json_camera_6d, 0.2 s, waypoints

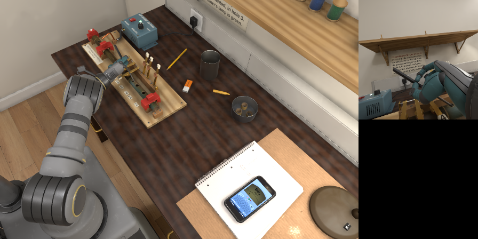R -220 -239 1093, 22 -63 75, 86 -24 -45, 0, tips 16 30 91, 18 45 92, 5 38 52. Base. Camera 884, 0 -56 -83
{"arm": {"position": [-0.220, -0.239, 1.093], "rotation": [-0.462, -0.743, -0.485, 0.859, -0.238, -0.453], "gripper": 0.000, "thumb": [0.016, 0.030, 0.091], "index": [0.018, 0.045, 0.092], "middle": [0.005, 0.038, 0.052]}, "base": [0.000, 0.000, 0.000]}

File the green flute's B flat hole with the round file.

{"arm": {"position": [-0.219, -0.239, 1.092], "rotation": [-0.459, -0.745, -0.484, 0.859, -0.235, -0.454], "gripper": 0.000, "thumb": [0.017, 0.037, 0.087], "index": [0.018, 0.037, 0.086], "middle": [0.005, 0.038, 0.053]}, "base": [0.000, 0.000, 0.000]}
